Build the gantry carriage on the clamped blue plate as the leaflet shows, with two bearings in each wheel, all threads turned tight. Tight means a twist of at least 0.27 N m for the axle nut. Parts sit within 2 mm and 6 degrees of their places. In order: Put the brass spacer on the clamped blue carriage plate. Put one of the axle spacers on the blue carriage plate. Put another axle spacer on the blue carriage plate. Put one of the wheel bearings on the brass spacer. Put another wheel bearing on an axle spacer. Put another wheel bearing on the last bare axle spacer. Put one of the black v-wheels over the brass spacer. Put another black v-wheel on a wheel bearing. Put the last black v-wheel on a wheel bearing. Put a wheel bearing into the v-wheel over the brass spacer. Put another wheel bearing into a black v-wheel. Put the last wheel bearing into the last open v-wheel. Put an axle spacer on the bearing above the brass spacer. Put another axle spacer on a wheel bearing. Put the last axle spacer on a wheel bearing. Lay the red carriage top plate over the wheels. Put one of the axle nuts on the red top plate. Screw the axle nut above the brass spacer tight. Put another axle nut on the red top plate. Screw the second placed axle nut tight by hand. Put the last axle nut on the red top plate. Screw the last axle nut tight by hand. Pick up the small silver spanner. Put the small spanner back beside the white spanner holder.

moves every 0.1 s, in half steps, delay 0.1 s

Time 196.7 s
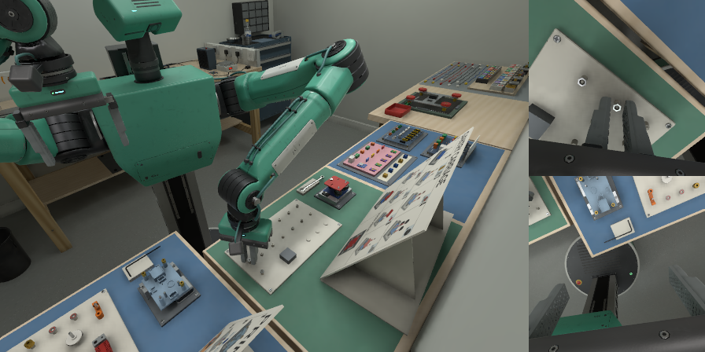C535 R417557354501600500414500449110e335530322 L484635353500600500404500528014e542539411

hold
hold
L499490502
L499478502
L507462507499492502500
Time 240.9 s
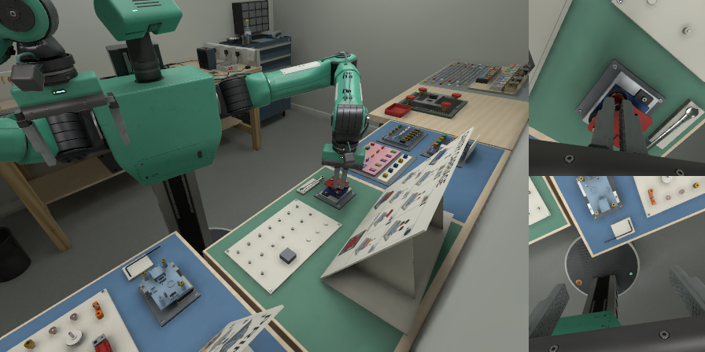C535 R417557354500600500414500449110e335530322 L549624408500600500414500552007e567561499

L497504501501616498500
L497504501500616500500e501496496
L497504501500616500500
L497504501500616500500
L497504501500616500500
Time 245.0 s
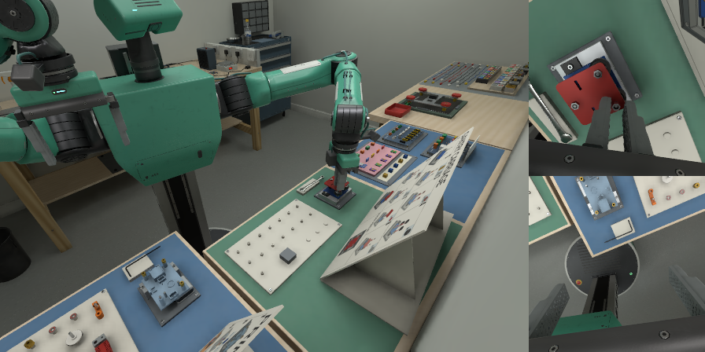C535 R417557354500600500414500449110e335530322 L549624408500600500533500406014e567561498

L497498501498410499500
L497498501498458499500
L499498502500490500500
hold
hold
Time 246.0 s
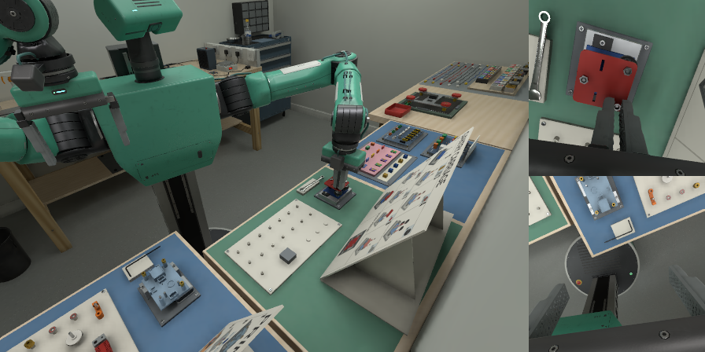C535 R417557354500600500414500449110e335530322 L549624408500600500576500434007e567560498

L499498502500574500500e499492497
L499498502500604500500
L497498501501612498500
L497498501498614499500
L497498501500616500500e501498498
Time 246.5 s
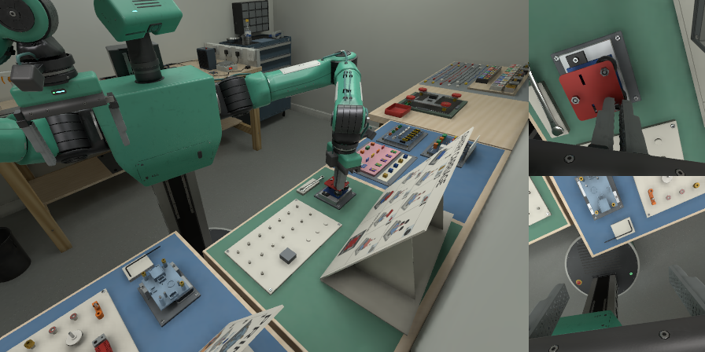C535 R417557354500600500414500449110e335530322 L549624408500600500517500401007e567560498

L497498501500616500500
L497498501500614500500
L498498499500614500500e501496496
L498498499500614500500
L498498499498614499500
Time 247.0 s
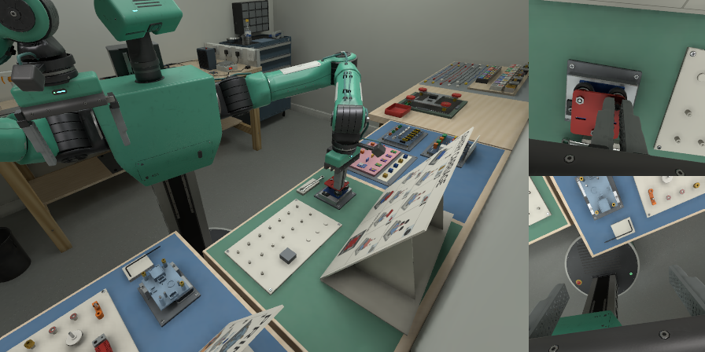C535 R417557354500600500414500449110e335530322 L549624408500600500420500440007e567560498

L498498499498616499500
L498498499500616500500e501496498
L496498499500614500500
L496498499498614499500
L496498499498616499500e501500496
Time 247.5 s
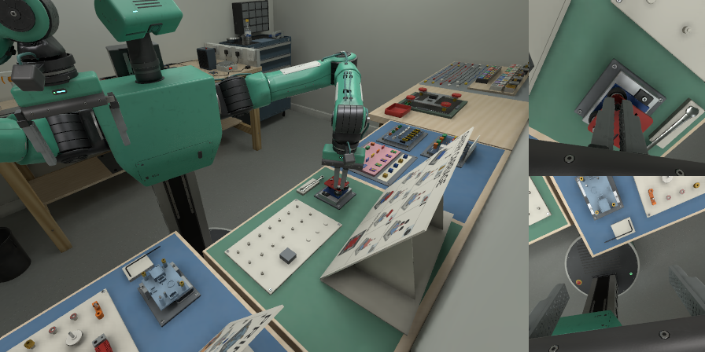C535 R417557354500600500414500449110e335530322 L549624408500600500410500543007e567561498

L496498499500616500500
L496498499500614500500
L496498499500614500500e501498496
L496498499500616500500
L496498499500616500500
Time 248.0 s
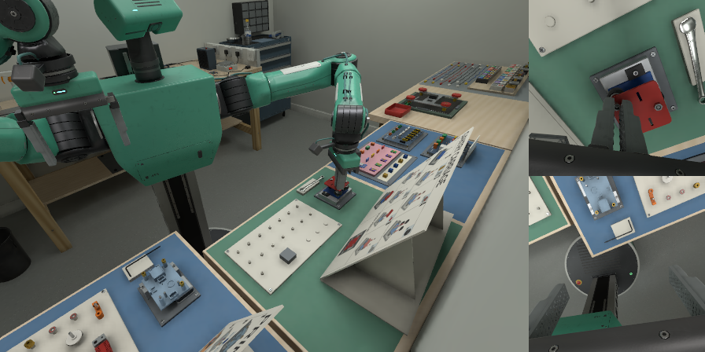C535 R417557354500600500414500449110e335530322 L550624408500600500496500600007e567561498

L494498501500614500500e501500496
L494498501500614500500
L494498501500614500500
L496498502500590500500e499496497
L496498502500544500500
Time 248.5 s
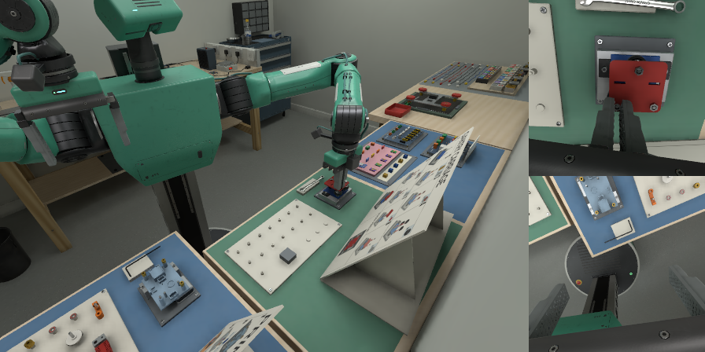C535 R417557354500600500414500449110e335530322 L550624408501600500591499542007e567562499

hold
hold
hold
L496498502502500501510
L496498502502500501507
L496498502500498500500
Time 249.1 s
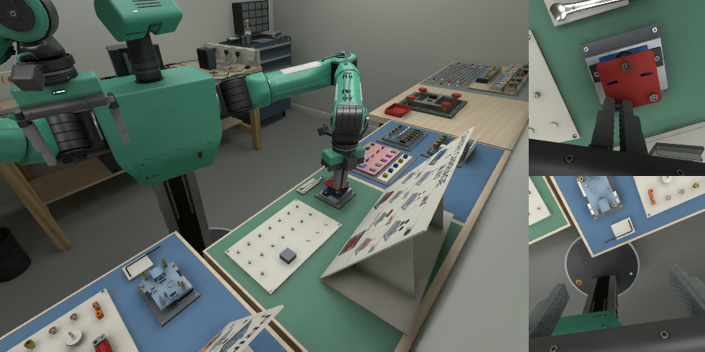C535 R417557354500600500414500449110e335530322 L549624408501600500595500532008e567561499

hold
L498498499500474500500
L498498499500428500500
L499498502500396500500
L498498503500386500500e500494500
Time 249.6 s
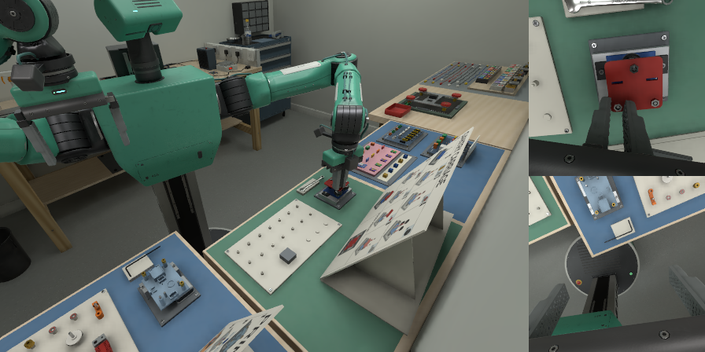C535 R417557354500600500414500449110e335530322 L549624407500600500584500555014e567561498

L499498502500386500500
L497498501500386500500
L497498501500384500500
L499498502500384500500e501496496
L499498502500386500500
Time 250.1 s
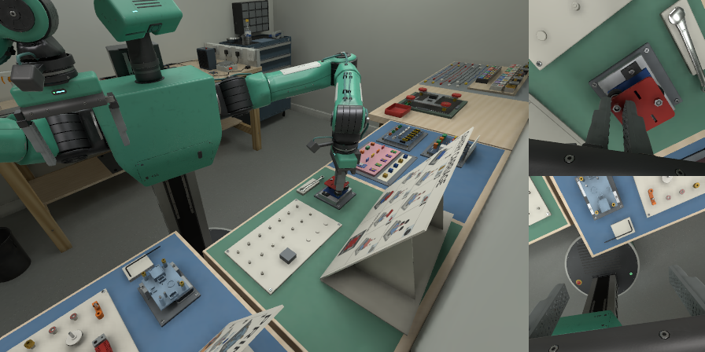C535 R417557354500600500414500449110e335530322 L549625408500600500479500598014e567561499

L497498501498386499500
L497500501500386500500e501496496
L497498501500384500500
L497496501500384500500
L499498502500386500500e501496496
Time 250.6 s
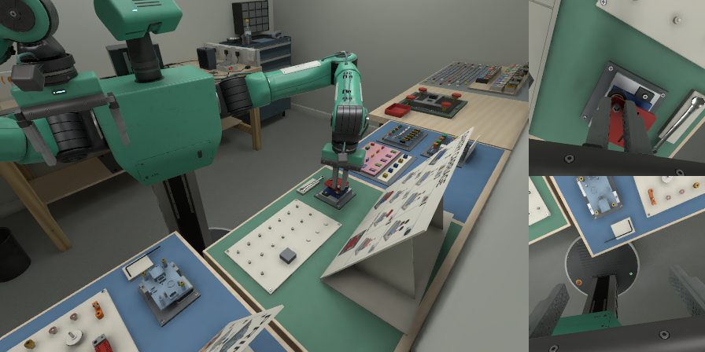C535 R417557354500600500414500449110e335530322 L549625408501600500404501527014e567561498

L499498502500386500500
L497498501500386500500
L497498501500386500500e501496498
L499498502499384502500
L499496502498384499500
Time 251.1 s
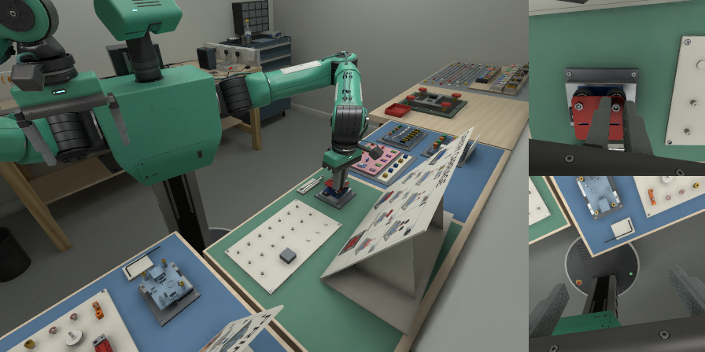C535 R417557354500600500414500449110e335530322 L549625408501600500424501435014e567561498

L499498502500386500500e501496496
L497498501500386500500
L497498501500386500500
L497500501500386500500e501496496
L499498502498384499500
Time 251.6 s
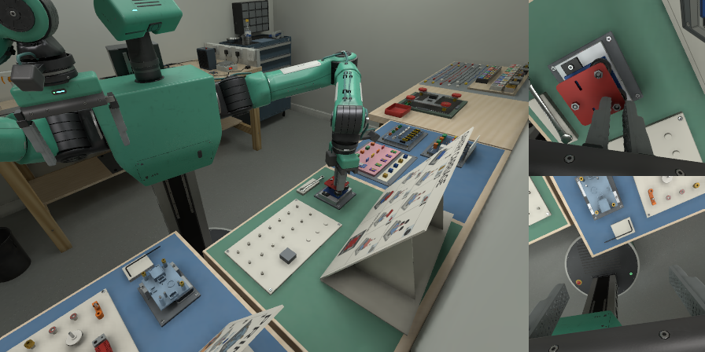C535 R417557354500600500414500449110e335530322 L549625408500600500522500403014e567561498

L499496502498410499500
L499498502500458500500
L497498501500490500500
L497498501
hold
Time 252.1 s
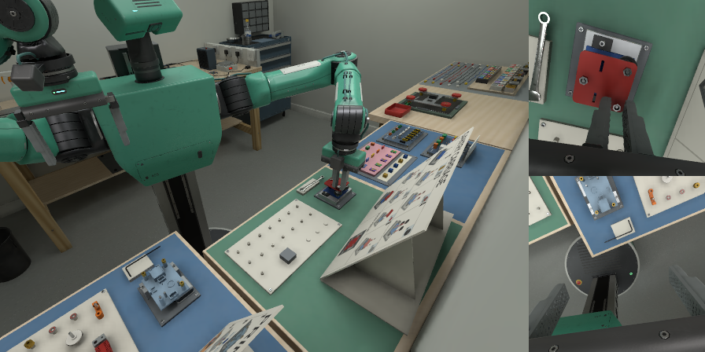C535 R417557354500600500414500449110e335530322 L549624408500600500575500434014e567561498

L499498502500500500486
hold
L497498501
hold
L497498501500526500500
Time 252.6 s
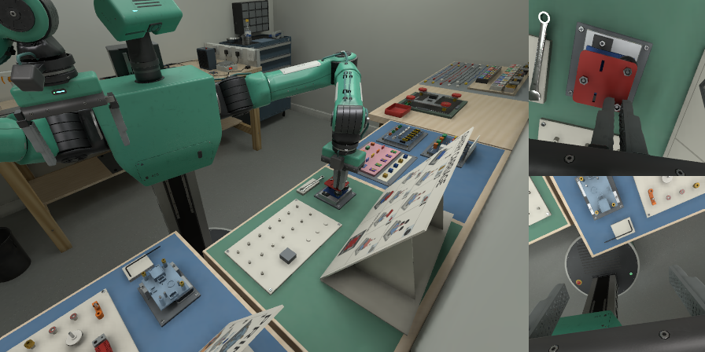C535 R417557354500600500414500449110e335530322 L549624408500600500576500434007e567561498

L497498501500572500500e501496496
L497498501500604500500
L497498501500614500500e501498496
L497498501500616500500
L497498501500614500500
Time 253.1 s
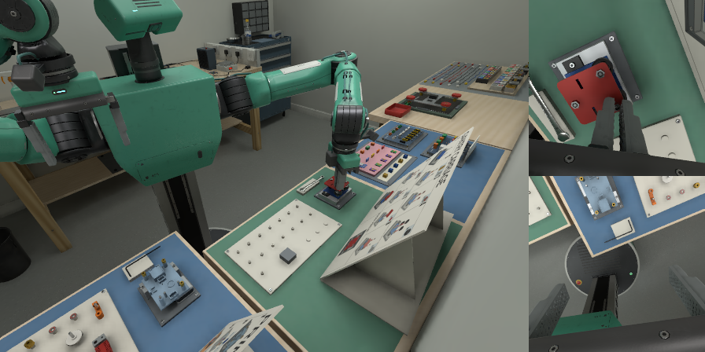C535 R417557354500600500414500449110e335530322 L549625408500600500495500400007e567561498

L497498501500614500500e501498496
L497498501500616500500
L497498501500616500500
L497498501500614500500e501496496
L497498501500614500500
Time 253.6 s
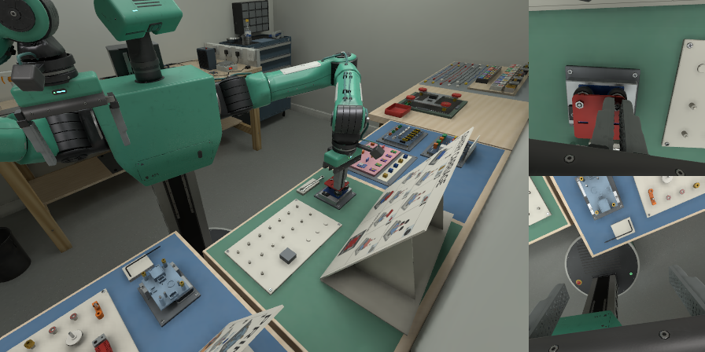C535 R417557354500600500414500449110e335530322 L549625408500600500414500449007e567561499

L497498501500614500500
L497498501500614500500
L497498501500616500500e501498496
L497498501500616500500
L496498499500614500500
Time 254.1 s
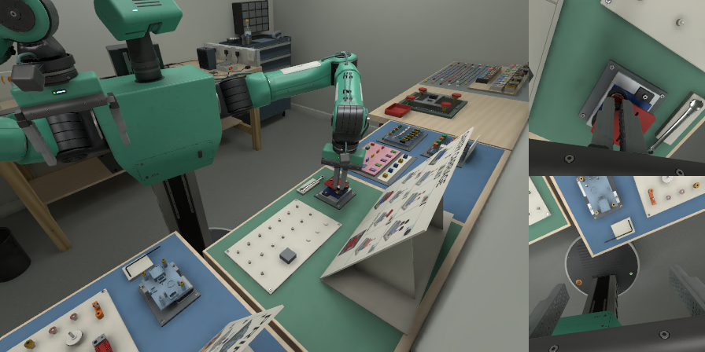C535 R417557354500600500414500449110e335530322 L549625408500600500415500553007e567561499

L496498499500614500500e501496498
L496498499498616499500
L496498499498616499500
L497498501500614500500e501498498
L497498501500614500500
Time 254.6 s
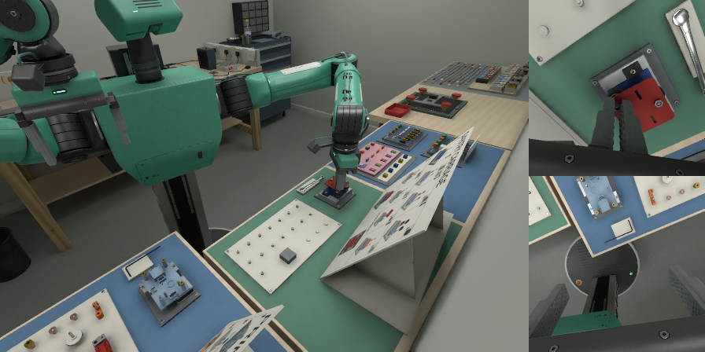C535 R417557354500600500414500449110e335530322 L550625408500600500518500598007e567561499

L497498501500614500500
L497498501500616500500e501498496
L497498501500616500500
L497498501500588500500
L497498501500542500500
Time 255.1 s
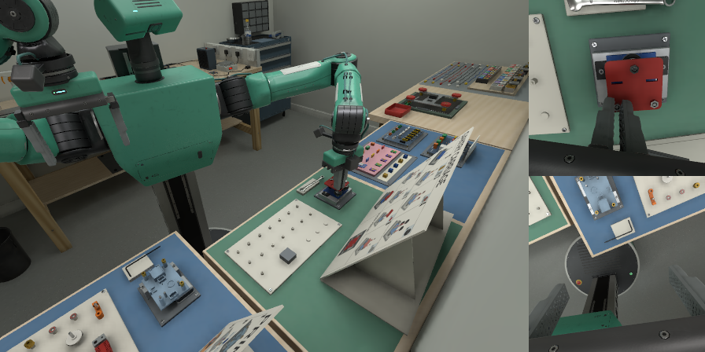C535 R417557354500600500414500449110e335530322 L549625408500600500591500542007e567561498

hold
hold
L497498501500500500510
L497498501500500500507
hold
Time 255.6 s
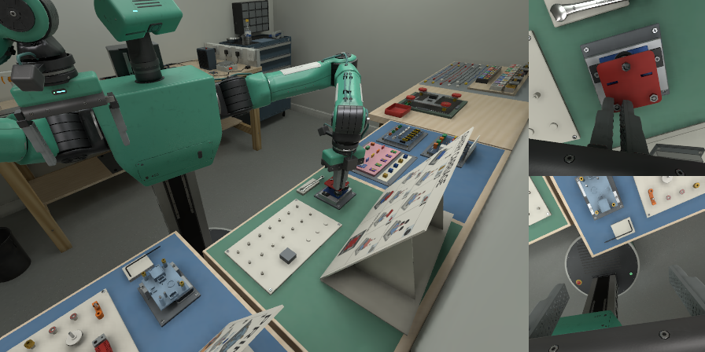C535 R417557354500600500414500449110e335530322 L549625408500600500595500532016e567562498

hold
L497498501498492499500
L499498502498450499500
L498498503500408500500e499492497
L496498502500390500500
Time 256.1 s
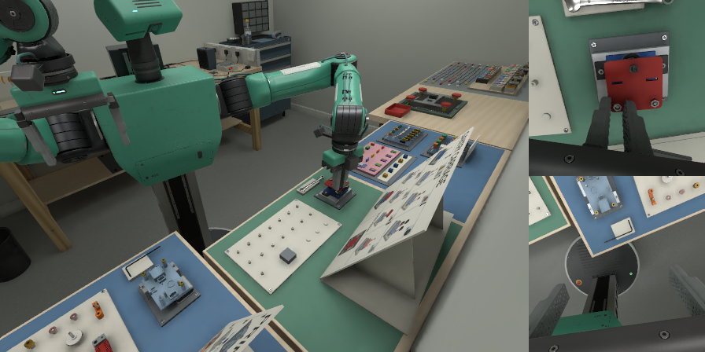C535 R417557354500600500414500449110e335530322 L549625408500600499583500555014e567562499

L497498501500386500500
L499498502500384500500
L499498502500384500500e501494496
L497498501500386500500
L497498501500386500500
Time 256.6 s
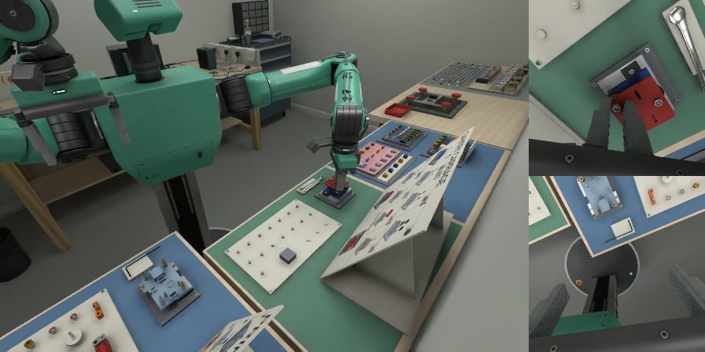C535 R417557354500600500414500449110e335530322 L549625408500600500490500599014e567561499

L497498501500386500500
L499498502500386500500e501496496
L499498502500386500500
L497498501498384499500
L497498501500384500500e501494496
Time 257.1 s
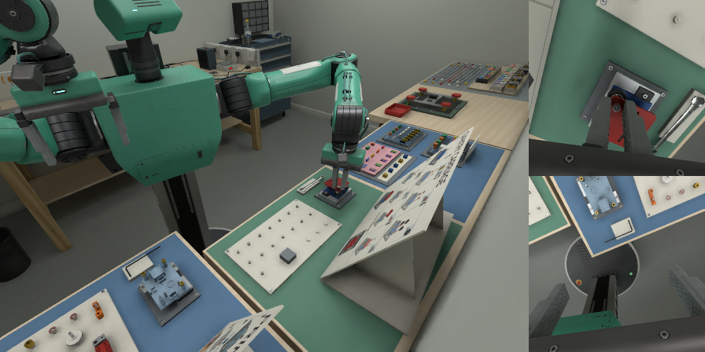C535 R417557354500600500414500449110e335530322 L549625408501600500404501527014e567562498

L497498501499386502500
L499498502500386500500
L499498502500386500500e501498496
L497498501500384500500
L497498501500384500500e501494496
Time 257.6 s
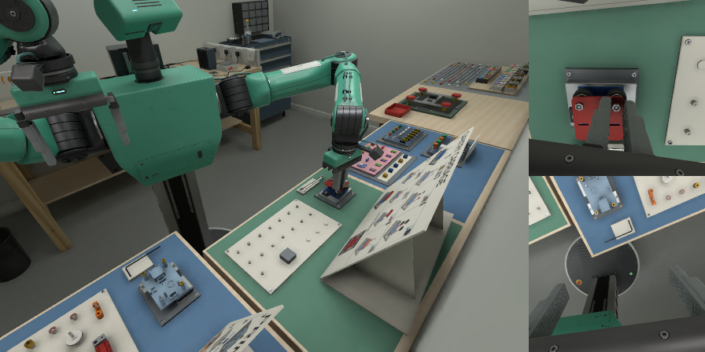C535 R417557354500600500414500449110e335530322 L549625408500600500432500427014e567561498

L499498502500386500500
L499496502498386499500
L499498502498386499500e499496497
L497498501500386500500
L497498501500384500500
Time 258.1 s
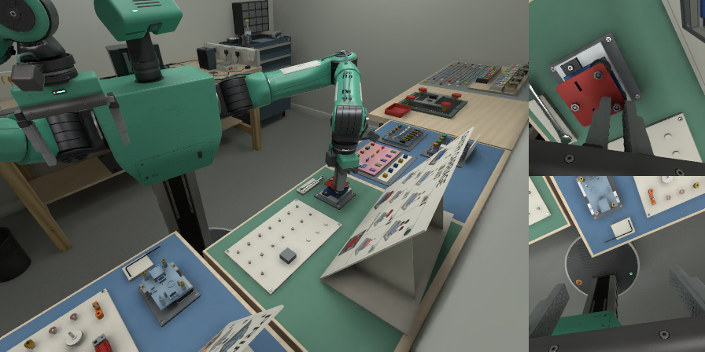C535 R417557354500600500414500449110e335530322 L549625408501600500522500403014e567560498

L499498502500392500500
L499498502500434500500e501498498
L497498501498478499500
hold
L499498502500500500500
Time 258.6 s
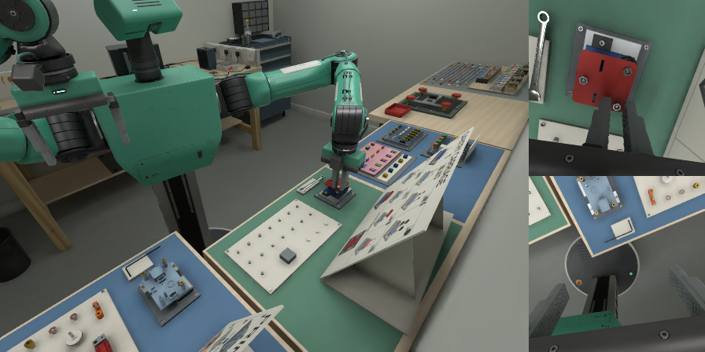C535 R417557354500600500414500449110e335530322 L549625408501600500575499434014e567560498

L499498502500500500486
hold
hold
hold
L497498501500508500500
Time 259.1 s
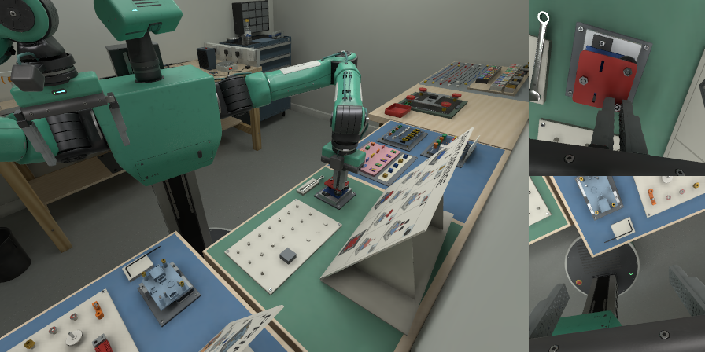C535 R417557354500600500414500449110e335530322 L549625408501600500575499434007e567560498

L497498501500548500500
L497498501500592500500e501498496
L497498501500612500500
L497498501500614500500e500496493
L497498501500614500500
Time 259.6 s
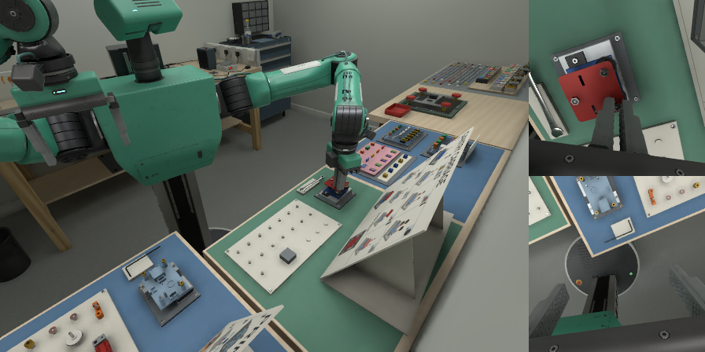C535 R417557354500600500414500449110e335530322 L549625408500600500516500401007e567561498

L497498501500614500500
L497498501500614500500e501498496
L497498501500616500500
L497498501500616500500
L497498501500614500500e501498496
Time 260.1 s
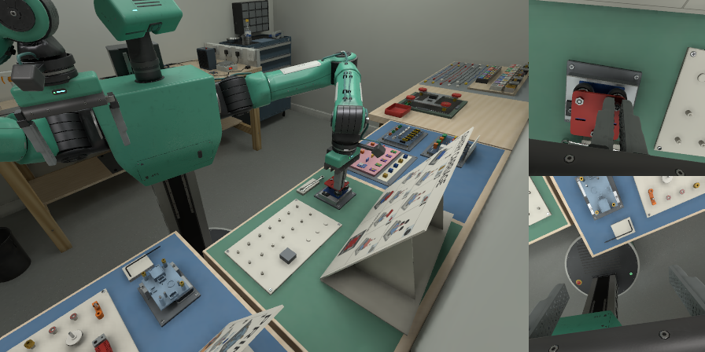C535 R417557354500600500414500449110e335530322 L549625408500600500420500440007e567561499

L497498501500614500500
L497498501500616500500
L497498501500616500500e501498496
L497498501498614499500
L496498499498614499500
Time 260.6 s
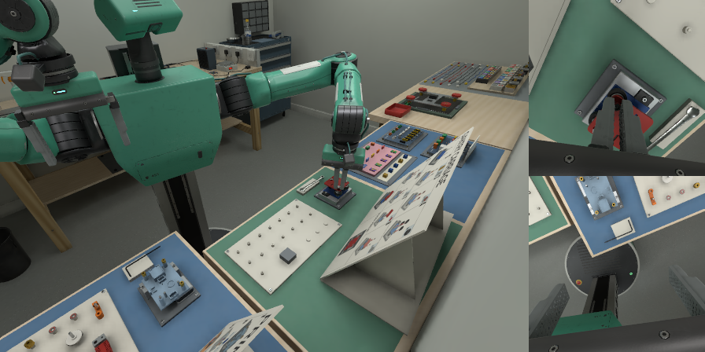C535 R417557354500600500414500449110e335530322 L549625408500600500415500552007e567561499

L496498499500614500500
L496498499500614500500e501494496
L496498499500616500500
L496498499500616500500
L496498499500614500500
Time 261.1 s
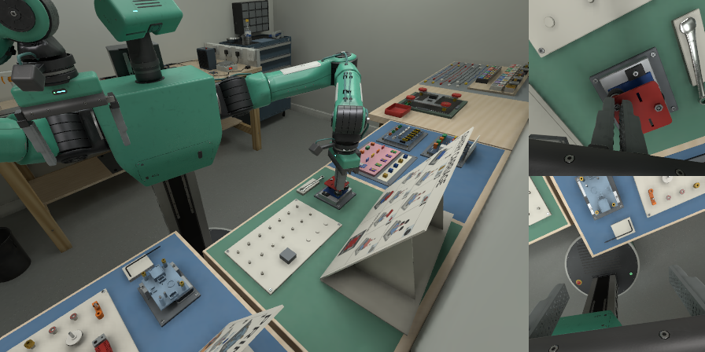C535 R417557354500600500414500449110e335530322 L550625408500600500507500600007e567561498

L496498499500614500500e502498501
L497498501500616500500
L497498501500616500500
L496498502500606500500e501498496
L496498502500566500500
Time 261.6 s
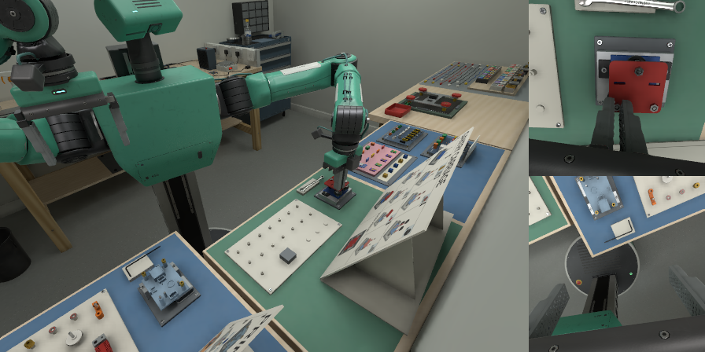C535 R417557354500600500414500449110e335530322 L549625408500600500587500550007e567562498

L497498501500524500500
hold
hold
L497498501500498500510
L496498502500498500507
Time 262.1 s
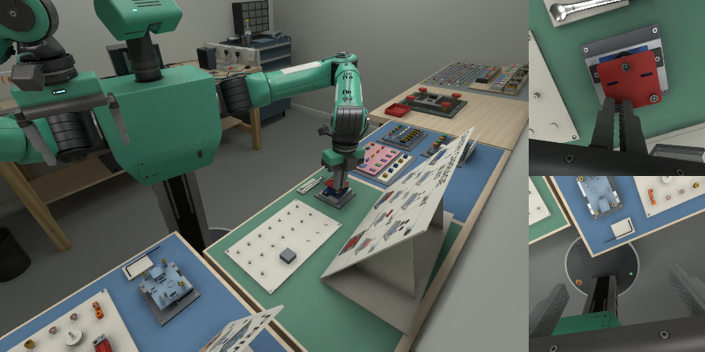C535 R417557354500600500414500449110e335530322 L549625408500600500595500532007e567562498

hold
hold
L498498499500494500500
L498498499500454500500
L499498502498412499500
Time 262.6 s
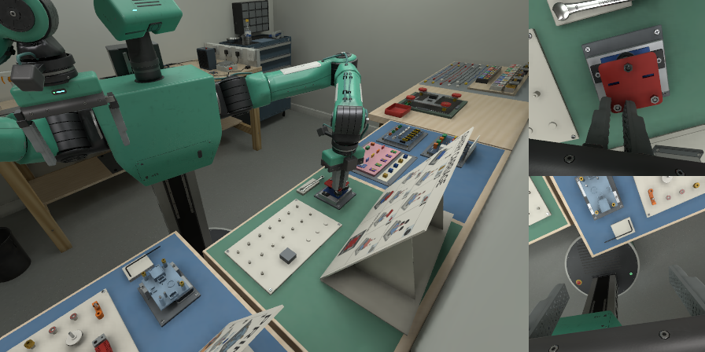C535 R417557354500600500414500449110e335530322 L549625407500600500592500539014e567562498

L498498503498394499500e499494502
L498498503500390500500
L497498501500390500500
L498498499500390500500
L497498501500390500500e502498494
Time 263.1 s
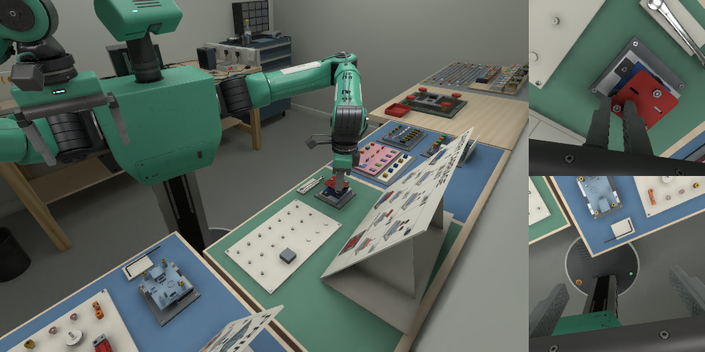C535 R417557354500600500414500449110e335530322 L549625408501600500517500599014e567562499

L499498502500390500500
L499498502500390500500e501496496
L497498501500390500500
L497496501498390499500e499494497
L499498502500390500500
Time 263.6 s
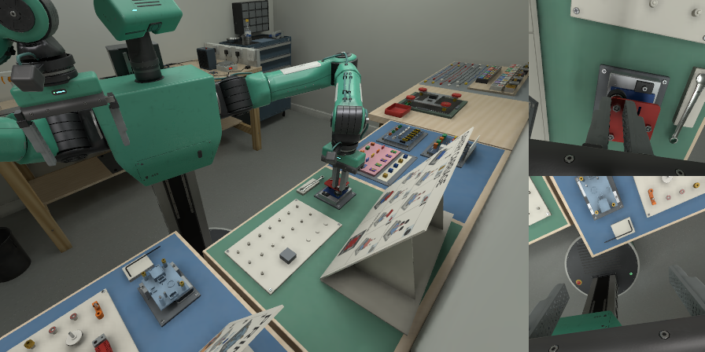C535 R417557354500600500414500449110e335530322 L549625408501600500417501555014e567561498

L499498502499390502500
L497498501500390500500e501494496
L497498501500390500500
L497498501500390500500
L499498502500390500500
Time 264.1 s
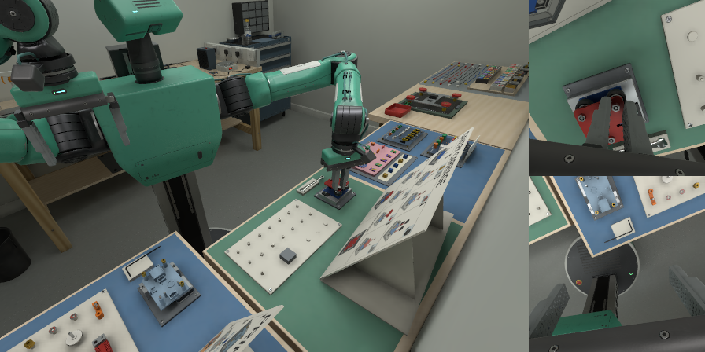C535 R417557354500600500414500449110e335530322 L549625408500600500410500456014e567561498

L499498502500390500500e501496498
L499498502498390499500
L497498501498396499500
L497498501500436500500
L497498501500478500500
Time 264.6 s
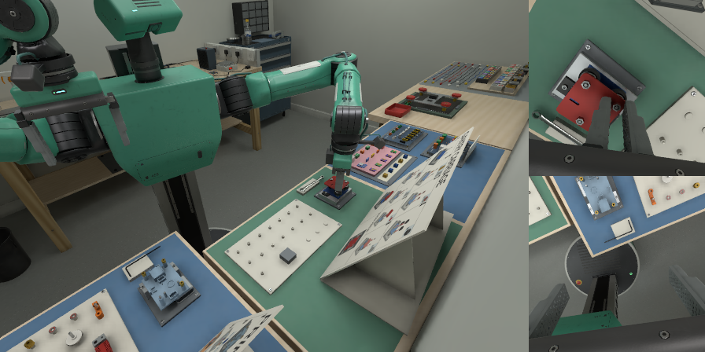C535 R417557354500600500414500449110e335530322 L549625408501600500479500402014e567561498

hold
hold
L499498502500500500486
hold
hold
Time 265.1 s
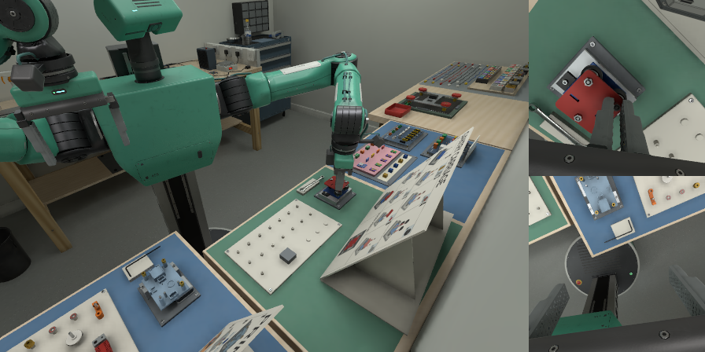C535 R417557354500600500414500449110e335530322 L549625408501600500481500402007e567561498

hold
L497498501500508500500
L497498501500546500500e501494496
L497498501500588500500
L497498501500606500500
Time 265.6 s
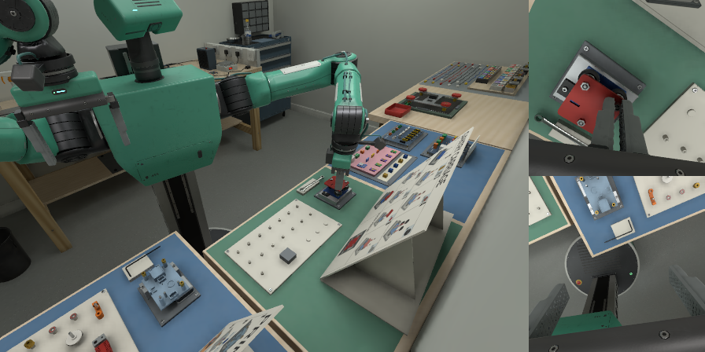C535 R417557354500600500414500449110e335530322 L549625408501600500458500409007e567561498

L497498501500608500500e499494497
L497498501500610500500
L497498501500610500500
L497498501500608500500
L497498501500608500500e501498498
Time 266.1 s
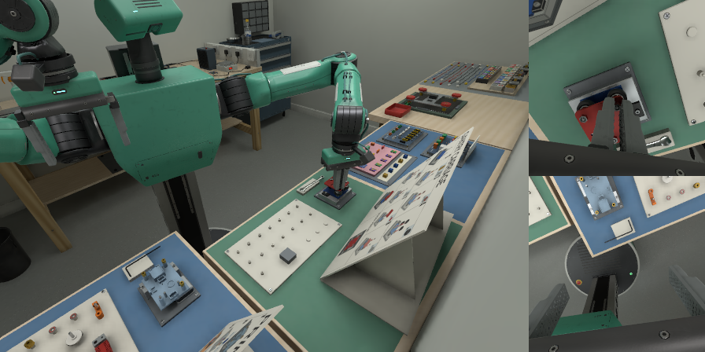C535 R417557354500600500414500449110e335530322 L549625408500600500400500500007e567561499

L497498501500610500500
L496498499500610500500
L496498499500610500500e502500494
L496498499500610500500
L496498499500608500500
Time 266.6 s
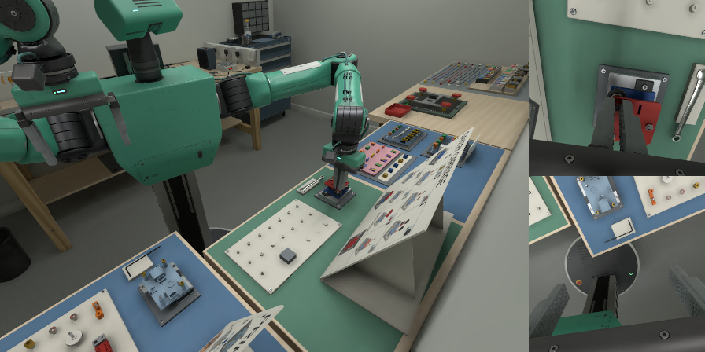C535 R417557354500600499414500449110e335530322 L550625408500600500450500586007e567561498

L496498499500608500500e501496496
L496498499500610500500
L496498499500610500500
L496498499500610500500e501500498
L497498501499610502500
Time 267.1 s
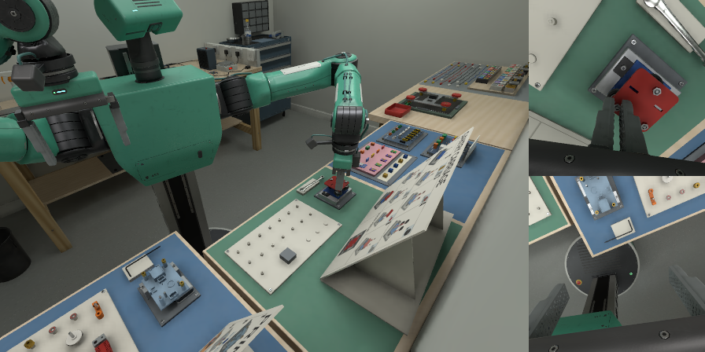C535 R417557354500600500414500449110e335530322 L550625408501600500549499587007e567561498

L497498501499608502500
L496498502500600500500e500496500
L497498501500564500500
L497498501500524500500
hold
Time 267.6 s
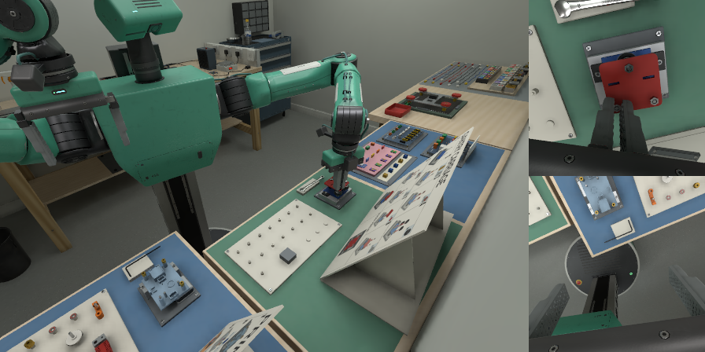C535 R417557354500600500414500449110e335530322 L549625408500600500593500537007e567561498

hold
L497498501500502500511
hold
hold
hold
L496492502500498500500
